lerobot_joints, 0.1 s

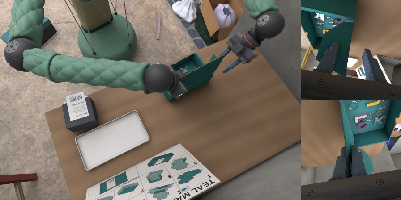R joints 92 32 -79 75 112 -75 -42, 957 -79 170, 6 58 -81, -99 12 1, 7. L joints 95 30 -86 63 123 -81 -65, 985 117 156, -7 -57 -82, 99 -13 1, 45. Torso joints 451. Base. Camera 1122 -372 849, -25 21 -94, 59 81 2
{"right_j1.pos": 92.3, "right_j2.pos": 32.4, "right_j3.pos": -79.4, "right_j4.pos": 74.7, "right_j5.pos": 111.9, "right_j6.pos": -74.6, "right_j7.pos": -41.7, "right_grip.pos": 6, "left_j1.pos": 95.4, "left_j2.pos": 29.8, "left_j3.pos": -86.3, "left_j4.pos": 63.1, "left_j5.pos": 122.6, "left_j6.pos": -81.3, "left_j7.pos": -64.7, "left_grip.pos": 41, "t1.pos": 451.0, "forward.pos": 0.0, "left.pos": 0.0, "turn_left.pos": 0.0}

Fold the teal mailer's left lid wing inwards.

{"right_j1.pos": 92.3, "right_j2.pos": 32.4, "right_j3.pos": -80.1, "right_j4.pos": 75.2, "right_j5.pos": 110.7, "right_j6.pos": -73.8, "right_j7.pos": -40.2, "right_grip.pos": 0, "left_j1.pos": 92.8, "left_j2.pos": 29.9, "left_j3.pos": -83.3, "left_j4.pos": 63.7, "left_j5.pos": 125.8, "left_j6.pos": -79.6, "left_j7.pos": -65.2, "left_grip.pos": 41, "t1.pos": 450.7, "forward.pos": 0.0, "left.pos": 0.0, "turn_left.pos": 0.0}
